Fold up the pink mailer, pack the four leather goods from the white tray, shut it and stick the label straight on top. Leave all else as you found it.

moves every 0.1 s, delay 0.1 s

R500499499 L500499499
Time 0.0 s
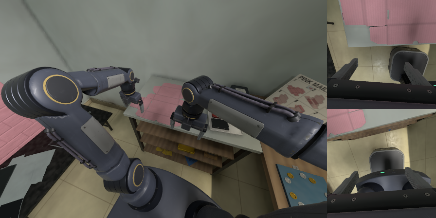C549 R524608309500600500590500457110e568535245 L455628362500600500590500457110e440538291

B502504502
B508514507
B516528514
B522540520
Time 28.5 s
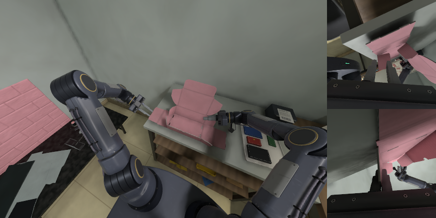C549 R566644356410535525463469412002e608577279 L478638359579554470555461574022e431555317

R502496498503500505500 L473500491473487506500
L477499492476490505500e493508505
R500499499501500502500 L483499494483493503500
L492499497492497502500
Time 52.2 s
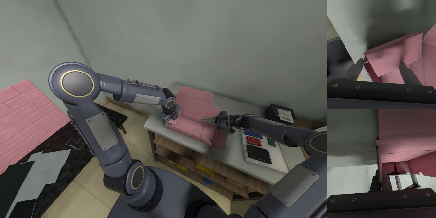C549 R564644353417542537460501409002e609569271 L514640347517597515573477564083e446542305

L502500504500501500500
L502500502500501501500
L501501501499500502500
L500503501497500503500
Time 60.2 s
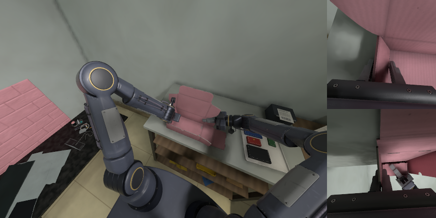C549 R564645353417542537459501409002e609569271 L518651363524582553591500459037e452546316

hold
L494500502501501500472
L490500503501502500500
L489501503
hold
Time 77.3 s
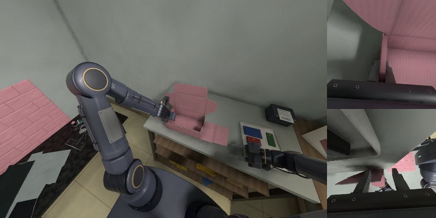C549 R587648306421547539456501410056e613557242 L514653365535582545589486457009e447547314

R478497510 L499500500501499500500
R484492507502500499500 L499501499502500504500
R489486504504500497500 L500501498503500508500
R488483505504500495500 L500501499505500509500
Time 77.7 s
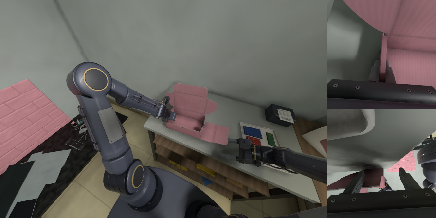C549 R578647310421547539456501410080e611555244 L514653364532583546590488458009e448547314

R483482507504500491500 L500501499505500509500
R478479510503501487500
R473476512502502483500
R469476514500503479500 L499501500501500501500
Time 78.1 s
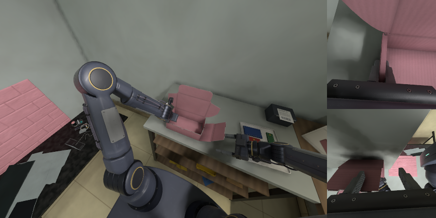C549 R572640313427554542456511411080e603548239 L514653364524584549590500457009e451547316

R468481515499503477500
R468487516500502477500
R471492515501499478500
R480496511501496478500
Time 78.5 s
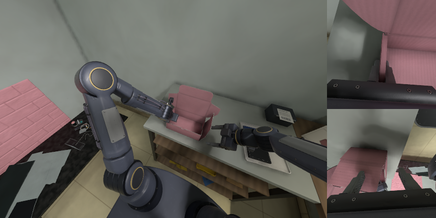C549 R559632320450574544459525412080e590539233 L515653364523584550590501457009e451547316

R490499506502495478500
R494502504502493479500
R495505504502492479500
R495507505502492481500
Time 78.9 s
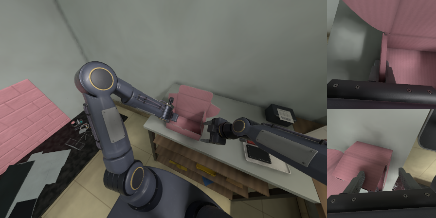C549 R553631323472585544476538411080e582537234 L515653364523584550590501457009e451547316

R495508505503493484500
R495510505504492487500
R496511505504492490500
R496512504502493492500
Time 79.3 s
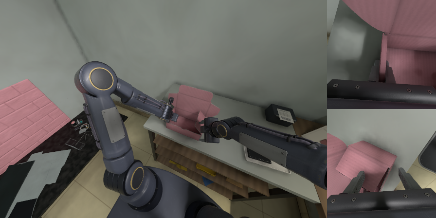C549 R551635326488588546496546411080e576535239 L515653364523584549590501457009e451547316

R497511504500494493500
R499509505497493495500
R501506506495492496500
R502504506494492497500
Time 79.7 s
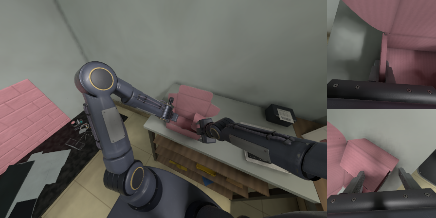C549 R550639328493589546510546412080e573536245 L515653364523584549590501457009e452547316

R502503505494492497500
R500504503493487497500
R497505500493482497500
R497503499495486499500
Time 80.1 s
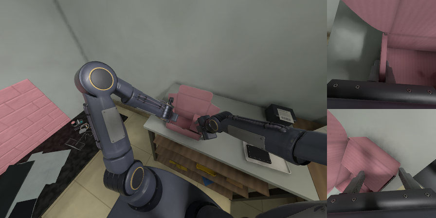C549 R551640330491593536524537411080e576538251 L514653364522584549591501458009e452547316

hold
hold
hold
R499501500499499499493
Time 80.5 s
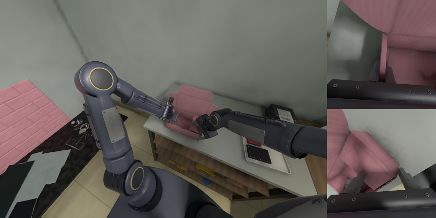C549 R550641330488594531535533413080e578539253 L514653364522584549591501458009e451547316

R500503500497498498500
R500507499492499496500
R501511499486499494500
R502514500484497493493
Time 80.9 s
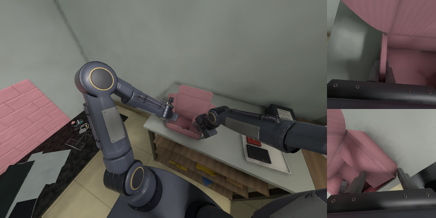C549 R550643330491597523538524411073e577540256 L514653365522584549591501458009e452547316

R505514500485494493500e496514531
R506513502489489494493 L502500499
R507511503493485496500
R505508506497483498493
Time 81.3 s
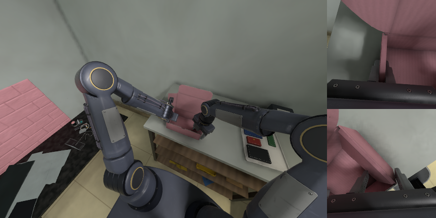C549 R552648330500600502550502413061e575545267 L514653364521584549591501459009e452547316

R505507506500481499500
R504506506501480500493
R504505505501479500500
R504505505500480500493
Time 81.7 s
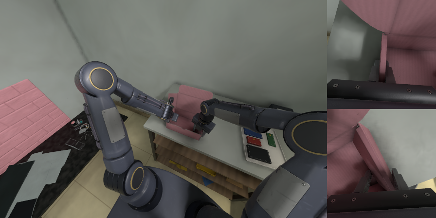C549 R554650333500600501572500430048e577548271 L515653364522584549591501458009e452547316

R504504504501481499500
R504503505505485497495
R504501506510489495500
R503500508514492493500
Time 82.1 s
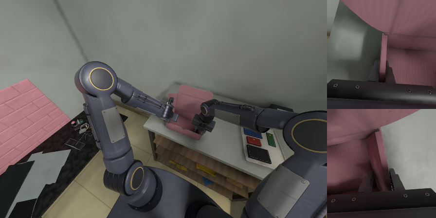C549 R555652335503600505587500451037e578549272 L515653364522584549591501458009e452547316

R504499508516493491500
R504499508516496491500
R505498508516499492500
R505498508516500492500
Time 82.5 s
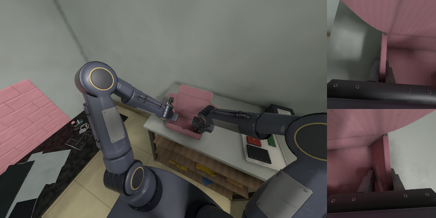C549 R557652339513595528591500458037e574545268 L515653364522584549591501458009e452547316

R506498507516500492500
R506497507517500492500e465494495
R505497506516501493500
R503498503510501495500
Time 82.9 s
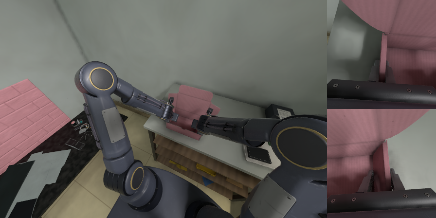C549 R559651342523584549591500458037e562542265 L515653364522584549591501458009e452547316

hold
R501499500
R501499500500500500500
hold
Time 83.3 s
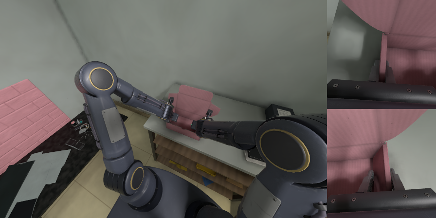C549 R559651343525580554591500458037e554541265 L515653364522584549590501457009e452547316

hold
R505500497500500500472
R509500496
R508500496
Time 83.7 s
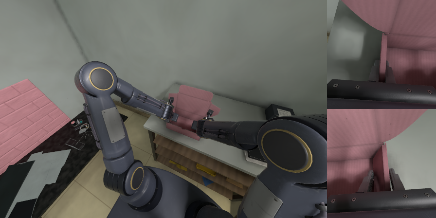C549 R561651342525581554591500458037e555541264 L515653364523584549590501457009e452547316

R504500498
R504501498
hold
R498503500
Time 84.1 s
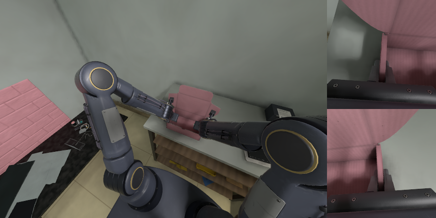C549 R562651342525580554591501458009e556541264 L515653364522584549591500458009e452547316

R498504500
R498504500
R498505499
R498507499
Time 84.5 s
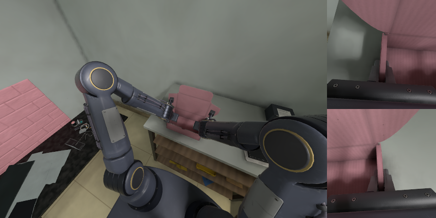C549 R562651342525580554591500458010e556541265 L515653364522584549591501458009e452547316

R498509499
R498511500
R498512500
R499513500
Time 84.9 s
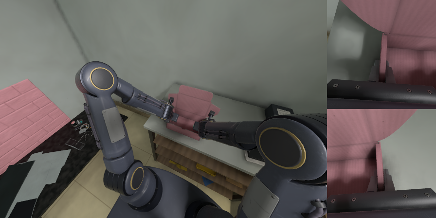C549 R562652342525581553591500458010e555541266 L515653364522585549591501458009e452547316

R499514500
hold
R499514501
hold
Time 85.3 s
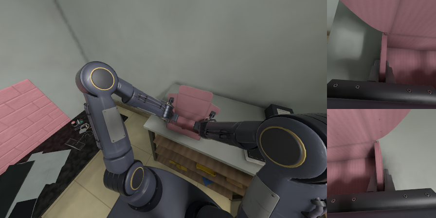C549 R562653342523582553590503456010e556542266 L515653364522585549591501458009e452547317

hold
hold
R500509501499498495500
R499505500
R499501501500498496500
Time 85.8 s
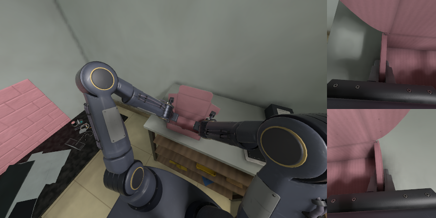C549 R562653342523582552590503456010e557542266 L515653364522585548591501458009e452547317

R499498502
hold
hold
hold
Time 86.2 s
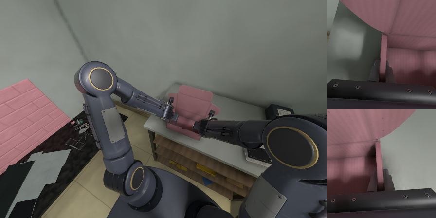C549 R562653341523583550591500458009e558541266 L515653364522584549591501458009e452547316

L500500500500500500500
hold
hold
hold
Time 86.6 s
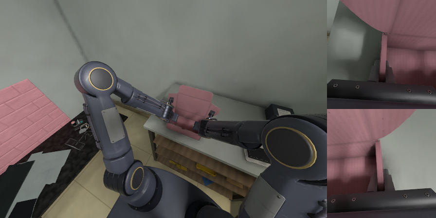C549 R562653341523583551591500458009e557541265 L515653364523584549591500458009e452547316

L500499499
hold
hold
hold
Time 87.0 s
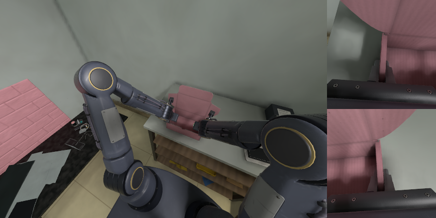C549 R562653341524583551591500458009e557541265 L515653364523584549591500458009e451547315

L500500499500500500540
L500500499500500500540
L500500499500500500540
L500500499500500500540
L500500499500500500540
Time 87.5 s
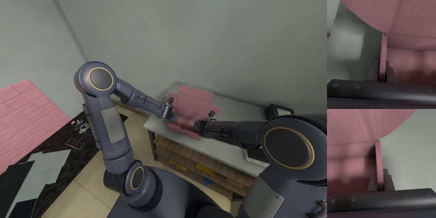C549 R562653341524582551591500458009e557541265 L515653364523584550591500458020e451546315

hold
L500500499500500500500
hold
hold
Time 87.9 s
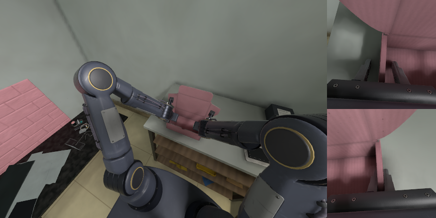C549 R562653341524582551591500458009e557541265 L515653364523584549591500457049e451546315

hold
hold
L501491500501500500500
L501476501502500500500
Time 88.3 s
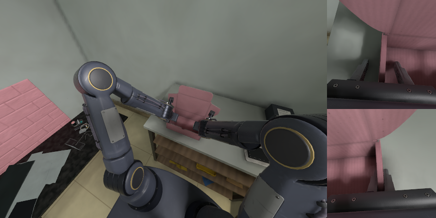C549 R562653341524582551591500458009e557541265 L515653364523584549591500457060e451546315

L500460501501499499500
L498451501499498497500
L494456501494495491500
L489472501488492483500
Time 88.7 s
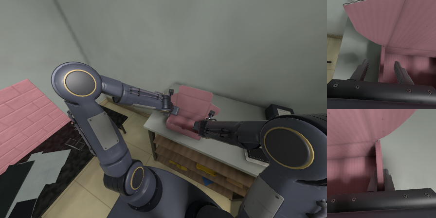C549 R562653341524582551591500458009e557541265 L514636365525584549591497459060e446542305

L485485501484489478500
L484490502482487477500
L484492502481487479500
L484493502479487479500
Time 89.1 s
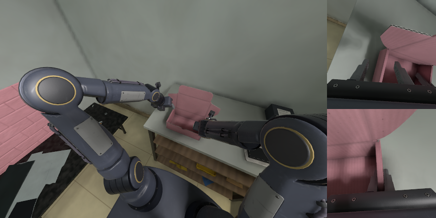C549 R562653341524582551591500458009e557541265 L508630366543583535590463480060e438540296

L486492502478488480500
L488492503476488480500
L489492505475489482500e485512515
L491493506474489484500
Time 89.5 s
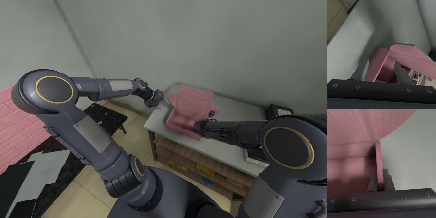C549 R562653341524582551591500458009e557541265 L502627367561577518576437512060e434542296

L493493507473490485500
L496493508472491486500
L498493510472492488500
L500494512471492490500
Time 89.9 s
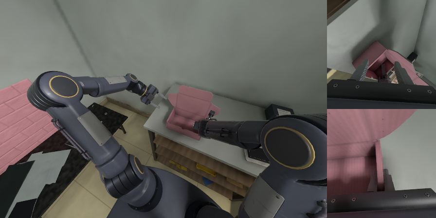C549 R562653341524583551591500458009e557541265 L499624371575566499558434548060e428549305

R500500501502500499500 L502494513471493491500
L504494514470494491500
L506494515470496493500
L507493516469497494500
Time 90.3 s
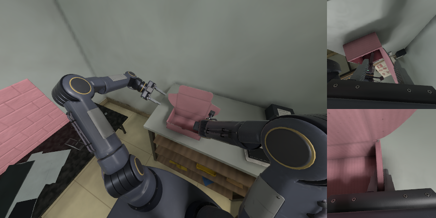C549 R562653341524583551591500458009e557541265 L500621377584550481545456578060e426559318

L508493519468498495500
L509494522468499496500
L514495525473500498500
L521497529482500499500
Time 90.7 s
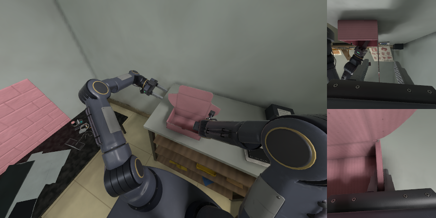C549 R562653341524583551591500458009e557541265 L503619386587532463541493591060e430574334

L527498522491500500500
L527499503
L522498487
L509498476e487485488
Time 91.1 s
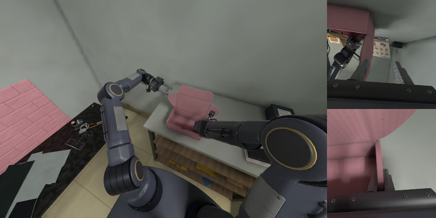C549 R562653341524583551591500458009e557541265 L513619392587527459542504591060e440584343

L501498472e483483485
L499498470
L504498470
L511499472
